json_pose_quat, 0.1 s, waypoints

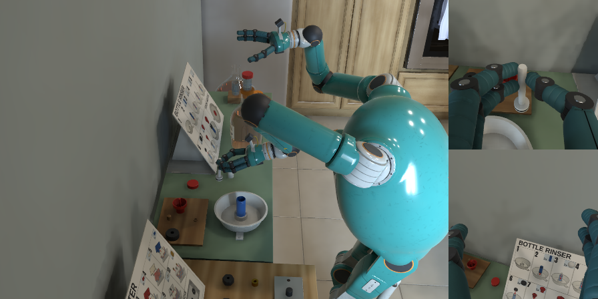R 523 -136 491, 83 55 -7, 55 -82 16, 126, tips 0 -75 146, 12 74 147, -12 74 147. L 511 132 192, 90 32 -30, 34 -94 -1, 5, tips 0 10 145, 12 -12 147, -12 -11 147. Base. Camera -37 1489 1269, 30 -76 -57, -93 -36 -1
{"right": {"position": [0.523, -0.136, 0.491], "rotation": [0.143, -0.683, -0.266, -0.665], "gripper": 0.126, "thumb": [0.000, -0.075, 0.146], "index": [0.012, 0.074, 0.147], "middle": [-0.012, 0.074, 0.147]}, "left": {"position": [0.511, 0.132, 0.192], "rotation": [0.104, -0.796, -0.135, -0.581], "gripper": 0.005, "thumb": [0.000, 0.010, 0.145], "index": [0.012, -0.012, 0.147], "middle": [-0.012, -0.011, 0.147]}, "base": [0.000, 0.000, 0.000]}

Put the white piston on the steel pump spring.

{"right": {"position": [0.521, -0.137, 0.491], "rotation": [0.143, -0.682, -0.264, -0.667]}, "left": {"position": [0.510, 0.131, 0.192], "rotation": [0.103, -0.798, -0.130, -0.580], "gripper": 0.000, "thumb": [0.000, 0.005, 0.143], "index": [0.012, -0.008, 0.145], "middle": [-0.012, -0.007, 0.145]}, "base": [-0.019, -0.009, -0.020]}
